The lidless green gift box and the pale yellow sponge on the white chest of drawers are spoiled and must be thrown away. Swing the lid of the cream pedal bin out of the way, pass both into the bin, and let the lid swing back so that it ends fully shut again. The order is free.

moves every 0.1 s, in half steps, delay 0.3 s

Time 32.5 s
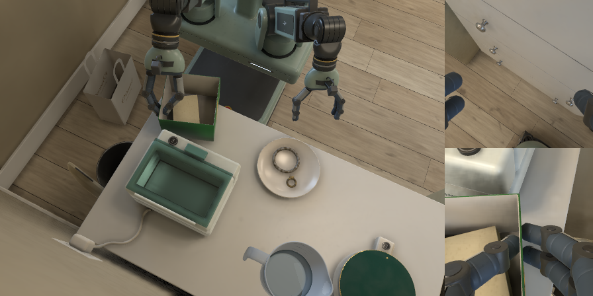C569 R473694348491574434401499513000t500494646i512509647m488509647e480665407 L576726361505587450400500491099t500559646i512442647m488442646e571691409

R458464521
R438466531
R414478543
R396488552
R385496557
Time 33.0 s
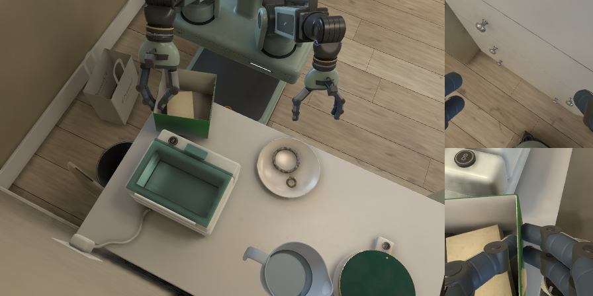C569 R468688351491574434401499513000t500494646i512508646m488509647e474659410 L576726361505587450400500491099t500559646i512442647m488442646e571691409

R381498558
R381500560502500499500
R383500557
R390512554502502499500
R400528545500504500500
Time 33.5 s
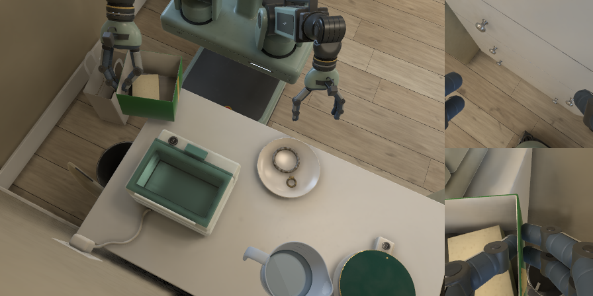C569 R444686362491574433401500512000t500494646i512508646m488509647e453658421 L576726361505587450400500491099t500559646i512442647m488442646e571691409

R417554532500506500500
R434576517502510499500
R453600504502512499500
R466616496502514499500
R471626493502514499500
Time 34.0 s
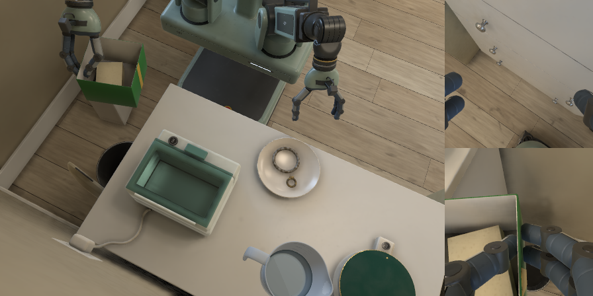C569 R421692372490574434401500515000t500494646i512508646m488509647e436666428 L576726361505587450400500491099t500559646i512442647m488442646e571691409

R473628491502514499500
R473628491502514499500
R473626491502514499500
R473626491504514499500
R473628491504516499500
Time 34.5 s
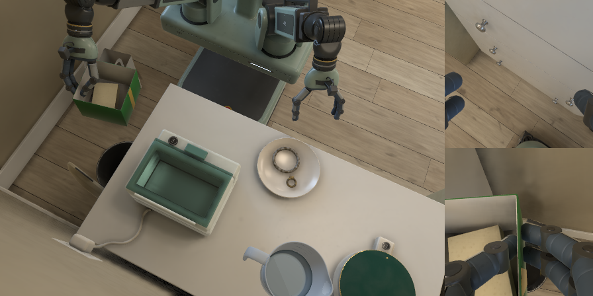C569 R413720371484575436403500525000t500494646i512508646m488509647e434690427 L576726361505587450400500491099t500559646i512442647m488442646e571691409

R473628491502516499500
R473628493502514499500
R473626493502514499500
R473626491502514499500
R473628491502514499500
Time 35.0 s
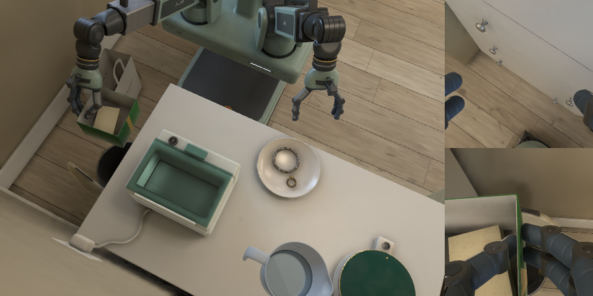C569 R406749369477577440407500536000t500494646i512508646m488509647e433714425 L576726361505587450400500491099t500559646i512442647m488442646e571691409

R475628492502514499500
R480628493501512498500
R484628494502510499500
R489628497
R494630500
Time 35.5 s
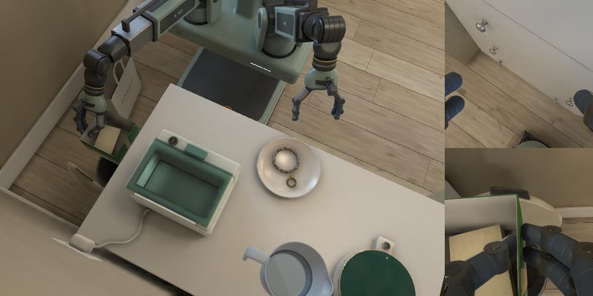C569 R400779367471578444411500545000t500494646i512508646m488509647e432737422 L576726361505587450400500491099t500559646i512442647m488442646e571691409

R498630501
R501628502
R501618502
R501602502
R500576500
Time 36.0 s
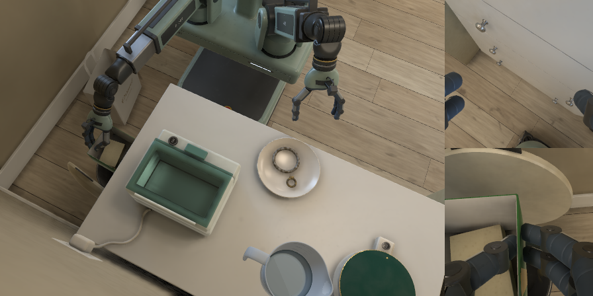C569 R398809367469578445412500548000t500494646i512508646m488509647e431761420 L576726361505587450400500491099t500559646i512442647m488442646e571691409

R500550500
R500526500
hold
hold
hold
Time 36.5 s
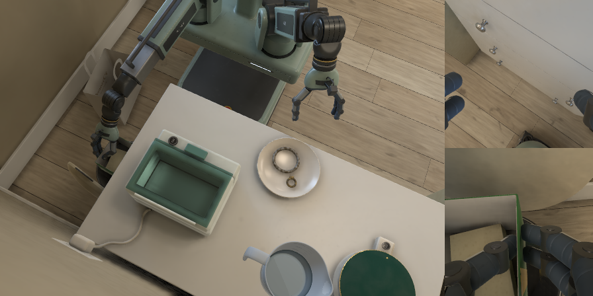C569 R398828367469578445412500548000t500494646i512508646m488509647e431775420 L576726361505587450400500491099t500559646i512442647m488442646e571691409

hold
hold
hold
R502496499i500489495m500485493
hold
R502498499499500498500
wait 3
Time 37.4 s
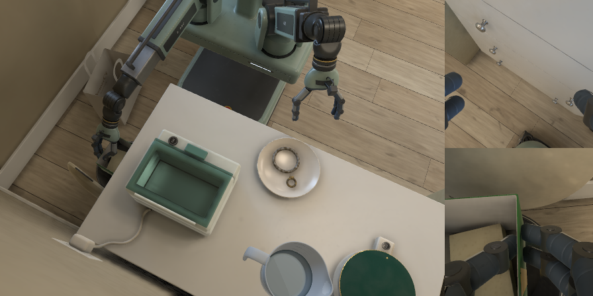C569 R399828367470578445412500548000t500494646i512508646m488509647e431775420 L576726361505587450400500491099t500559646i512442647m488442646e571691409

R498506501
R498518501
R498536501
R498554499498502501500
R498570499
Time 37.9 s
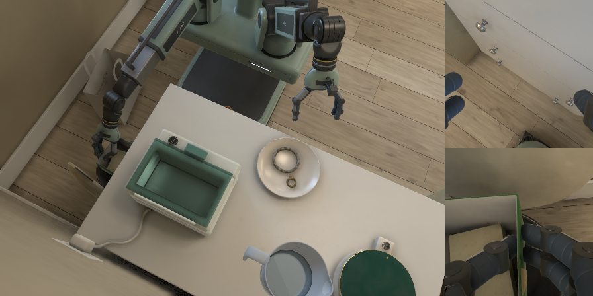C569 R398830367470578445412500548000t500494646i512508646m488509647e431776420 L576726361505587450400500491099t500559646i512442647m488442646e571691409

R498578499
R498582501
R498584501
R498582501
R500580500
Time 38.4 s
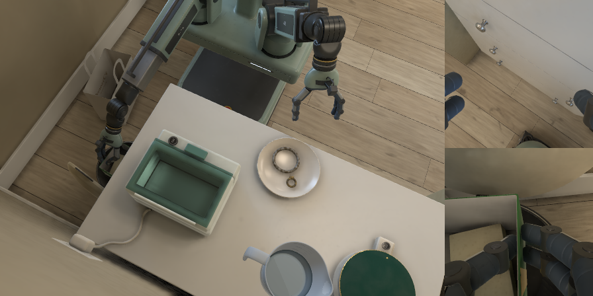C569 R398845366469578445413500549000t500494646i512508646m488509647e430789419 L576726361505587450400500491099t500559646i512442647m488442646e571691409

R501574502
R500566500
R500552500
R500536500t500512494i500492497m500489495
R500518500501500502500t500504498i500497499m500496498
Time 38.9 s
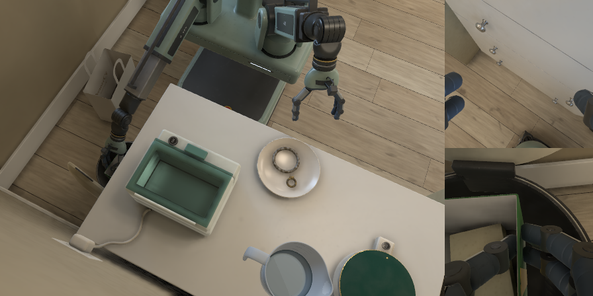C569 R398863366469578445413500549000t500494646i512508646m488509647e429804418 L576726361505587450400500491099t500559646i512442647m488442646e571691409

Rt500499500i500501500m500501500
Rt500497500i500503500m500503500
Rt500496500i500506500m500505500
Rt500488499i500513500m500510499
Rt500487498i500510500m500510498
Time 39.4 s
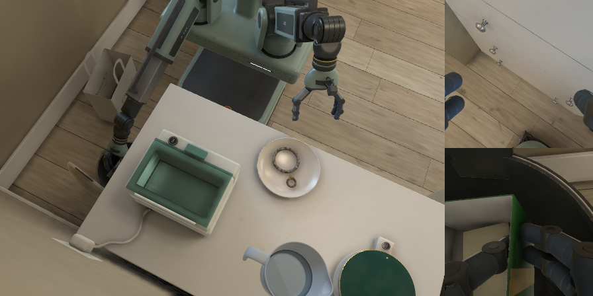C569 R398868366469577445413499549003t500490647i512509646m488512648e429808418 L576726361505587450400500491099t500559646i512442647m488442646e571691409

Rt500491498i500505500m500505499
Rt500498499m500501500
Rt500501501m500498501
Rt500502501
hold
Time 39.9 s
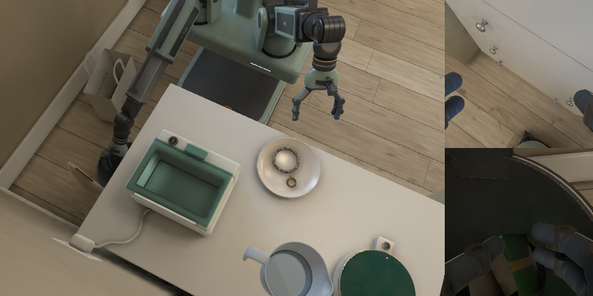C569 R398868366469577445413500549024t500478645i512519646m488520646e429808418 L576726361505587450400500491099t500559646i512442647m488442646e571691409

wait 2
R502490501
R506476500
R512454499
R516432498500498500500t500494500i500506501m500506500
R518414497503494505500t500482500i500518501m500518500
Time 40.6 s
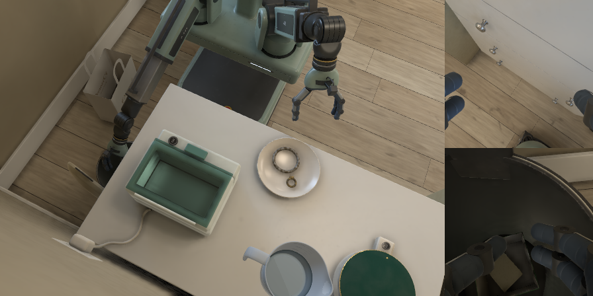C569 R398867367469577445413500549021t500480646i512519646m488519647e430807418 L576726361505587450400500491099t500559646i512442647m488442646e571691409

R520404497507486511500t500472500i500528500m500528500
R519404495512476522500
R514408492514466529500m500515499
R512412491518456537500
R512416489521452540500
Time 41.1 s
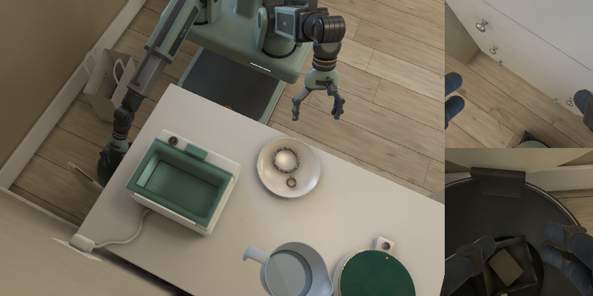C569 R402850366468578445410495544060t500461646i512538647m488537648e434791419 L576726361505587450400500491099t500559646i512442647m488442646e571691409

R512418489522450544500
R510420491522448544500
R508420492522448546500
R510420491522448546500
R510418489522448544500
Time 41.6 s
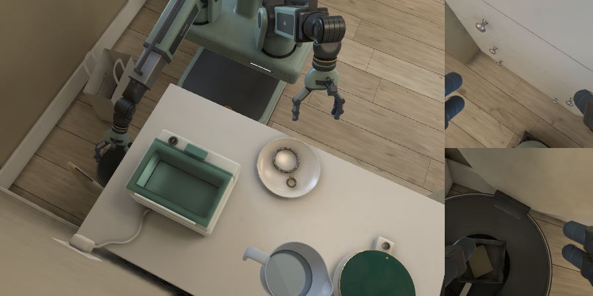C569 R404831364464576445408463509078t500452646i512547646m488547646e439777418 L576726361505587450400500491099t500559646i512442647m488442646e571691409

R510420489522448544500
R507420488522450544500
R505422486521452542500
R496424476517460535500
R485430467513468528500
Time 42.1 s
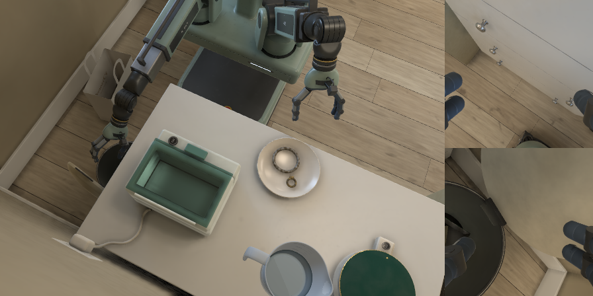C569 R407813362461572443431436465078t500452646i512547646m488547646e442764418 L576726361505587450400500491099t500559646i512442647m488442646e571691409

R470440450509478518500
R459450438505488511500
R451466430
R448480429
R452498436
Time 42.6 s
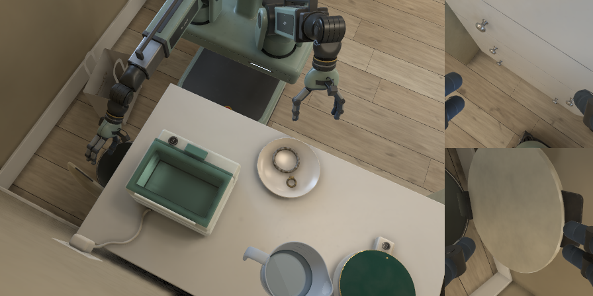C569 R404797354461570440460429443078t500452646i512547646m488547646e439753411 L576726361505587450400500491099t500559646i512442647m488442646e571691409

R462516448
R475534467
R488544487
R504544509500500500500
R520540530t500504500i500496500m500496500
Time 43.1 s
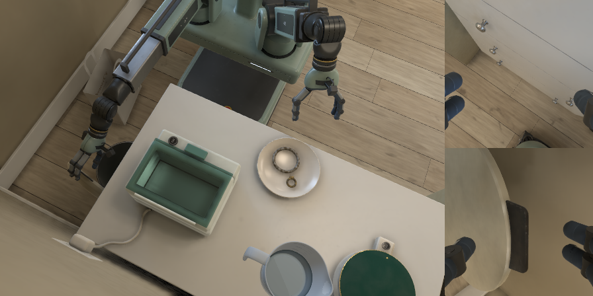C569 R394796340460570441461429442078t500452646i512547646m488547646e430753398 L576726361505587450400500491099t500559646i512442647m488442646e571691409

R538526550501500498500t500505500
R551516567505500497500t500504500m500496500
R558508578507500496500t500505500i500496500m500496500
R561508583507500496500t500510499i500491500m500492500
R562512585507500494500t500499500i500499500m500499500
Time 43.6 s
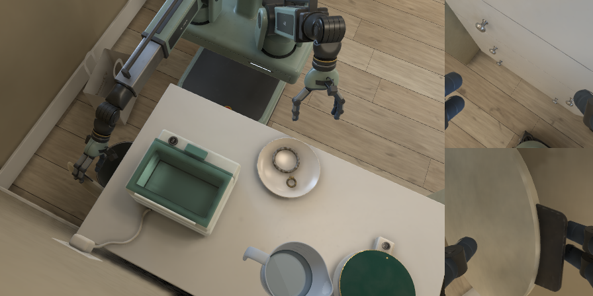C569 R397805345461570441461429442072t500455646i512545646m488545646e434759405 L576726361505587450400500491099t500559646i512442647m488442646e571691409

R563518585507500494500t500497500
R560530581509500494500
R558542578509500496500t500495500i500504500m500505500
R552554571509500496500t500492500i500507500m500508500
R549564562507500494500
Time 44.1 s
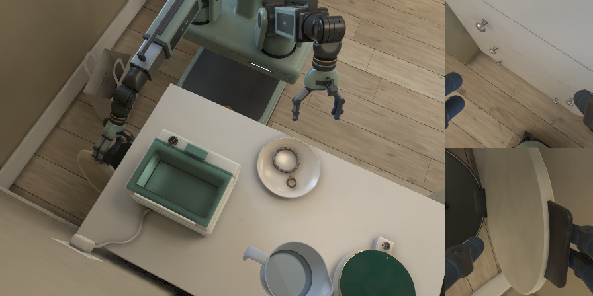C569 R411808364463575445458434438067t500457645i512542646m488541646e446760421 L576726361505587450400500491099t500559646i512442647m488442646e571691409

R543578553507500494500
R536588544
R530594538
R525598531504500499500
R519598526
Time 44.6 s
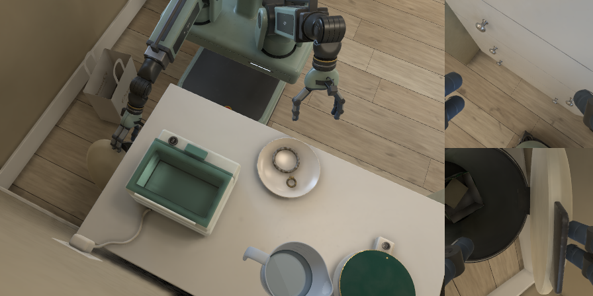C569 R422822379466579449456439435082t500450646i512549646m488549646e454770433 L576726361505587450400500491099t500559646i512442647m488442646e571691409

R515598519
R510590514
R506580509
R503564505
R503548503t500501500
